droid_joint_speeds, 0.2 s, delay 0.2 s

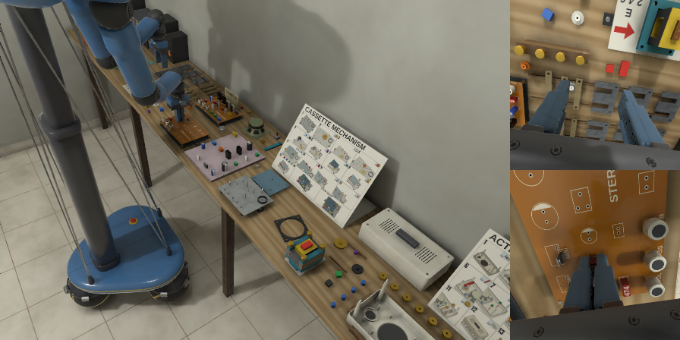R joints -45 15 66 0 -81 -46, 391 92 25, 0 0 -100, -100 -2 0, 8. L joints 23 8 103 0 -112 -23, 446 370 180, 0 0 -100, 0 100 0, 60. Torso joints 845. Base. Camera -253 -1360 1068, 46 60 -65, 82 -58 4

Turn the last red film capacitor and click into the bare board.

[0.00, 0.01, -0.01, 0.00, 0.00, 0.00, 0.76, 0.00, 0.01, -0.01, 0.00, 0.01, 0.00, 0.37, 0.001, 0.000, 0.000, 0.00]
